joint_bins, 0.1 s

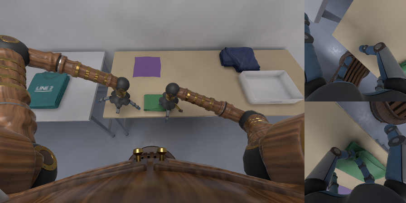R joints 59 46 -113 115 36 -89 -20, 513 -129 836, 11 0 -99, 10 99 2, 5, tips 0 -14 175, 116 0 177, -2 11 173, -126 0 173. L joints 37 87 -131 118 64 -72 -94, 500 229 890, 2 28 -96, 100 -8 -1, 40, tips 0 30 179, 145 0 158, 0 -30 179, -146 0 158. Torso joints 479. Base. Camera 101 -2 1704, 47 -1 -88, -3 -100 0

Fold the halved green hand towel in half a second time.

129 128 127 129 128 128 129 0 128 131 126 128 128 128 128 125 126 127 128 127 128 128 128 128 128 128 128 52 128 128 128 128 128 128 128 128 128 128 128 128 128 128 128 128
